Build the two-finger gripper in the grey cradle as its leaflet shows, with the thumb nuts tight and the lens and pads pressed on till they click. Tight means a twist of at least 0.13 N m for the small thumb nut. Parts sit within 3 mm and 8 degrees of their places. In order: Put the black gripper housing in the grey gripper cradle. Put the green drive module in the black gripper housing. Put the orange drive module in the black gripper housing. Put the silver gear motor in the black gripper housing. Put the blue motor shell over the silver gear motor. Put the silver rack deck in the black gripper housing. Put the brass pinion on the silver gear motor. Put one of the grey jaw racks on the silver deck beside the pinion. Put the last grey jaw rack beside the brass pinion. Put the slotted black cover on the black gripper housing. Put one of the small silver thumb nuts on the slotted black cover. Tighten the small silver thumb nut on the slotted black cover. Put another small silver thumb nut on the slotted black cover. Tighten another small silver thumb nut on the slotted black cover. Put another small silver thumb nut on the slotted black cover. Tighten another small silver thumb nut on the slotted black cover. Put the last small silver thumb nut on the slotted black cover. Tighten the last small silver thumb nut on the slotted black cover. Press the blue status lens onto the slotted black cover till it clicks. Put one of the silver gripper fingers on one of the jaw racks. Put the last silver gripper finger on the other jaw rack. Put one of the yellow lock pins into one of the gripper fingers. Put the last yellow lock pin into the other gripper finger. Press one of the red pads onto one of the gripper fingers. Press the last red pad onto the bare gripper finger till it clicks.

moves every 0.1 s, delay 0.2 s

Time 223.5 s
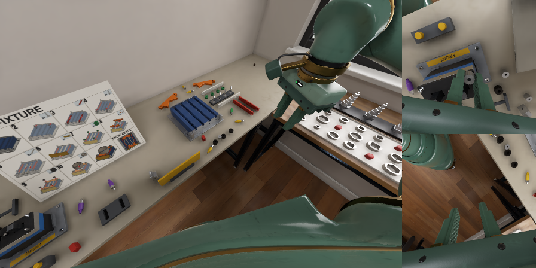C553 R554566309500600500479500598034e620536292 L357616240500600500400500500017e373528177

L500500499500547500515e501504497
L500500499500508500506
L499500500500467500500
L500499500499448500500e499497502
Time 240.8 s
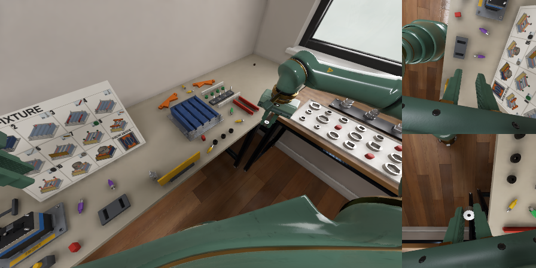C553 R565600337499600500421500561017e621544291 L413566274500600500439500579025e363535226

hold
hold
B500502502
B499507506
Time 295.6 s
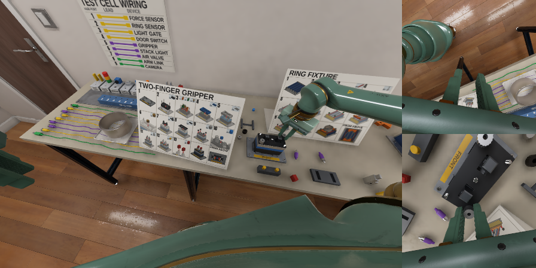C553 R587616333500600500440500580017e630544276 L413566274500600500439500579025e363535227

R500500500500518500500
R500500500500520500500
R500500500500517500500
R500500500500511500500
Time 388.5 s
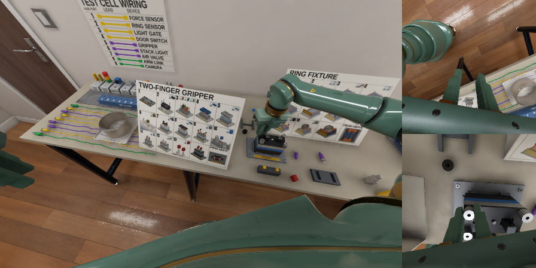C553 R565616338500600500600500498017e620554290 L413566274500600500439500579025e363535226

R500500500500449500500
R500499500500445500500
R500499499500445500500
R500500499500445500500
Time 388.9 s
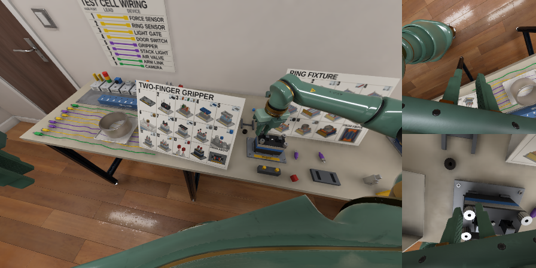C553 R565616338500600500597500525023e620553290 L413566274500600500439500579025e363535226

R500500500500445500500
R500500500500453500490
R500499500500491500500
R500499499500533500500
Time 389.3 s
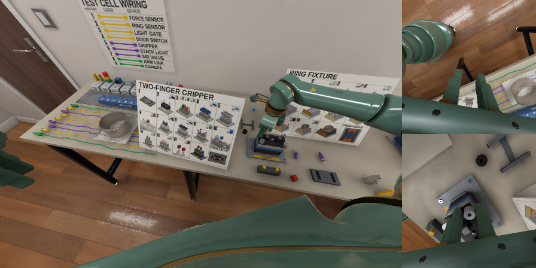C553 R565616338500600500546500589023e620551291 L413566274500600500439500579025e363535226

R500499500500552500500
R500499500500555500500
R500499500500555500495
R500499499500555500500
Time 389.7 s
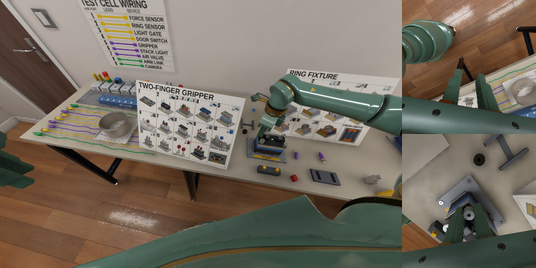C553 R565616337500600500568500573017e620552290 L413566274500600500439500579025e363535226

R500499499501555500500
R500499499501547500514
R500499499500508500506
R500499500500467500500
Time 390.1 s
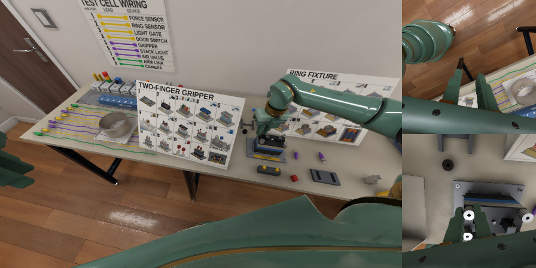C553 R565616337500600500600500498017e620554289 L413566274500600500439500579025e363535226

R500500500500449500500
R500500500500445500500
R500499500500445500500
R500499499500445499500
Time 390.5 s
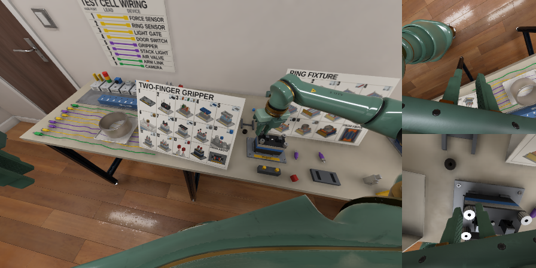C553 R565616337500600500597500525023e620554290 L413566274500600500439500579025e363535226

R500500499500445500500
R500500500499452500489
R501500500499491500500
R500499500500533500500
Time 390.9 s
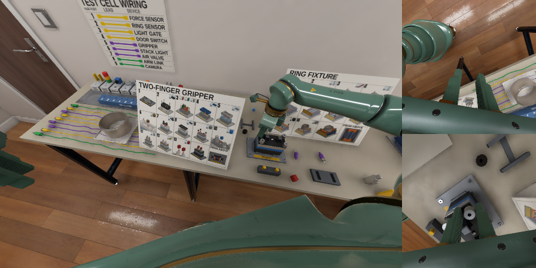C553 R565616338500600500546500589023e620551290 L413566274500600500439500579025e363535226

R500499500501552500500
R500499500501555500500
R500499500500555500500
R500499500500555500500
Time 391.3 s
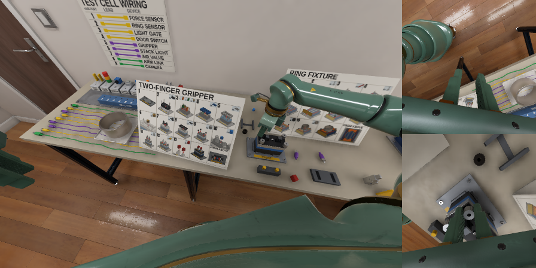C553 R565616337500600500568500574017e620552290 L413566274500600500439500579025e363535226

R500499500501555500500
R500499500501548500515
R500499500500509500506
R500499500500467500500
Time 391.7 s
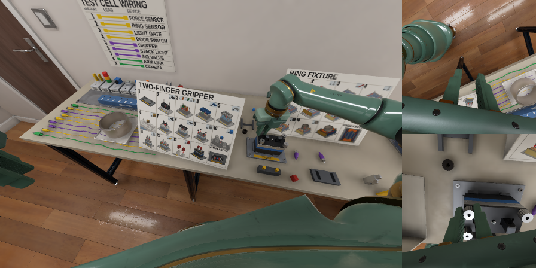C553 R565616338500600500600500499017e620555290 L413566274500600500439500579025e363535226

R500500499500448500500
R500500499500445500500
R500499499500445500500
R500499500500445500500
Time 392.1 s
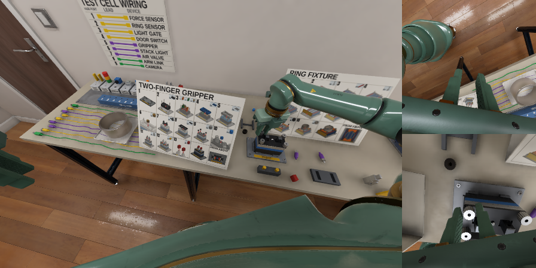C553 R565616338500600500599500515023e620554290 L413566274500600500439500579025e363535226

R500500500499445500500
R500500499499449500500
R500500499500468500500
hold
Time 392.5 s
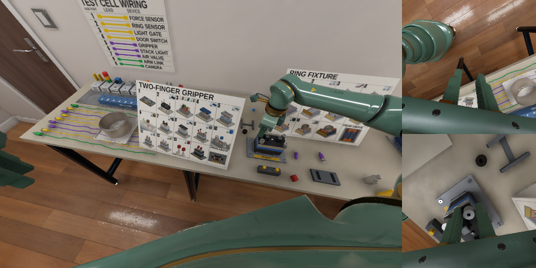C553 R565616338500600500546501589023e620552290 L413566274500600500439500579025e363535226

hold
R500499500500500500500
hold
hold
R500500500500524500489
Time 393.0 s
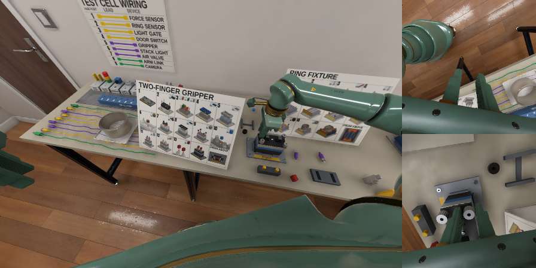C553 R565616338500600500519500598023e620551290 L413566274500600500439500579025e363535226

R500500500500547500500
R500500500500554500500e501500499
R500500500501555500500
R500500500501555500500
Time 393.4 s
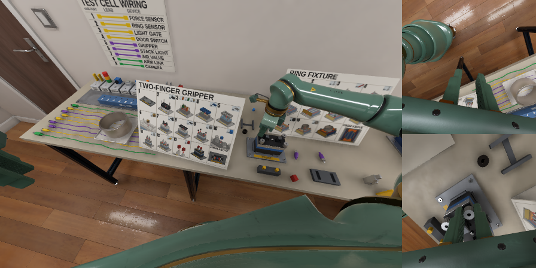C553 R565616338500600500560501580017e620552290 L413566274500600500439500579025e363535227

R500500500500555500500
R500500500500555500500
R500500500500547500515
R500500500500508500506
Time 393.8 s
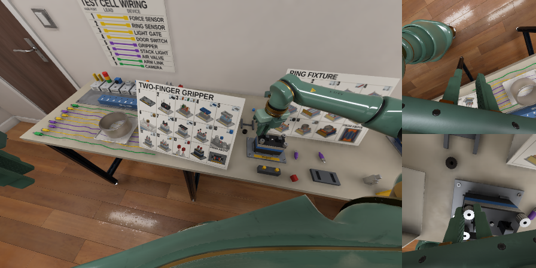C553 R565616338500600500600500509017e620553290 L413566274500600500439500579025e363535226

R500500499500467500500
R500499499500449500500
R500499499500445500500
R500500500500445500500
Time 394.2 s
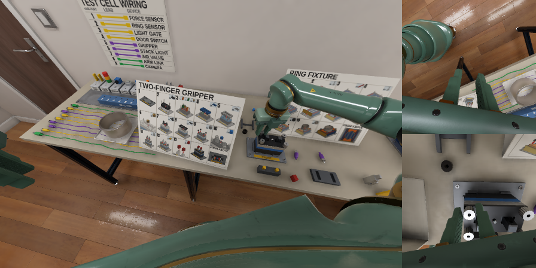C553 R565616338500600500599500515023e620554290 L413566274500600500439500579025e363535226

R500500500500445500500
R500499500500445500500
R500499499500453500489
R500499499500491500500
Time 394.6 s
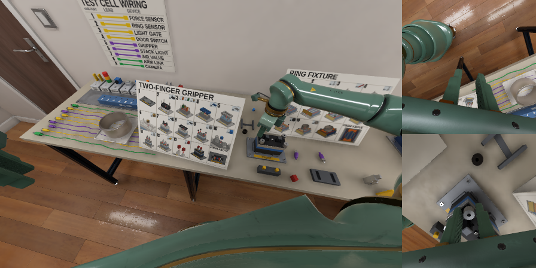C553 R565616338500600500555500584023e620551290 L413566274500600500439500579025e363535226

R500500500500533500500
R500500500500552500500
R500500500500555500500
R500499500500555500500
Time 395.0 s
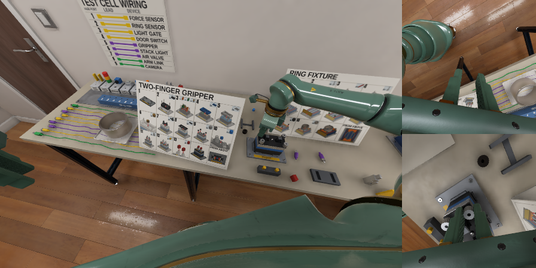C553 R565616337500600500551500586017e620551290 L413566274500600500439500579025e363535226

R500499500500555500500
R500499500501555500500
R500499500501547500515
R500499500500508500506
